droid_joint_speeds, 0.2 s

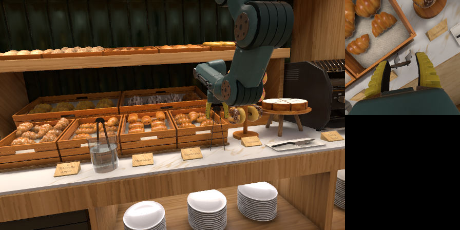R joints 87 -35 53 90 -8 -90 22, -75 -351 167, -12 -31 -94, -94 35 1, 64. Torso joints 513. Base. Camera 265 498 361, -15 -97 -19, -99 16 -6

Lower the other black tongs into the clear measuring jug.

[0.00, 0.02, -0.02, -0.04, 0.00, 0.04, 0.00, 0.31, 0.000, 0.000, 0.000, 0.00]
